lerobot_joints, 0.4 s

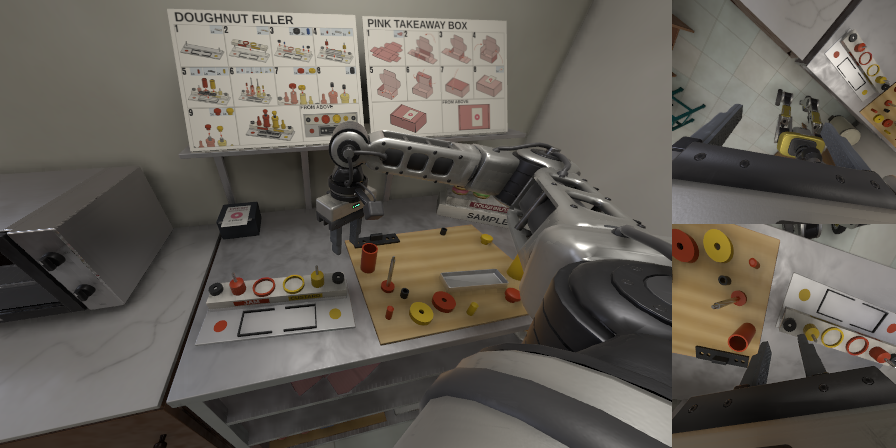R joints 80 68 -73 116 -90 98 47, 386 -291 170, 1 0 -100, -3 100 0, 38. L joints 160 39 -119 93 -38 107 -131, 330 200 468, 0 0 -100, 0 -100 0, 110. Torso joints 437. Base. Head -38 36. Camera 109 -53 486, 64 -49 -59, -61 -79 0
{"right_j1.pos": 80.5, "right_j2.pos": 67.7, "right_j3.pos": -73.3, "right_j4.pos": 116.4, "right_j5.pos": -89.9, "right_j6.pos": 98.4, "right_j7.pos": 46.6, "right_grip.pos": 35, "left_j1.pos": 160.0, "left_j2.pos": 38.7, "left_j3.pos": -119.5, "left_j4.pos": 93.5, "left_j5.pos": -37.8, "left_j6.pos": 107.3, "left_j7.pos": -131.3, "left_grip.pos": 100, "t1.pos": 437.1, "forward.pos": 0.0, "left.pos": 0.0, "turn_left.pos": 0.0, "pan.pos": -37.5, "tilt.pos": 36.0}

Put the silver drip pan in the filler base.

{"right_j1.pos": 77.7, "right_j2.pos": 83.1, "right_j3.pos": -72.0, "right_j4.pos": 121.0, "right_j5.pos": -88.3, "right_j6.pos": 95.8, "right_j7.pos": 22.1, "right_grip.pos": 43, "left_j1.pos": 160.0, "left_j2.pos": 38.6, "left_j3.pos": -119.5, "left_j4.pos": 93.5, "left_j5.pos": -37.8, "left_j6.pos": 107.3, "left_j7.pos": -131.3, "left_grip.pos": 100, "t1.pos": 437.1, "forward.pos": 0.0, "left.pos": 0.0, "turn_left.pos": 0.0, "pan.pos": -37.5, "tilt.pos": 36.0}
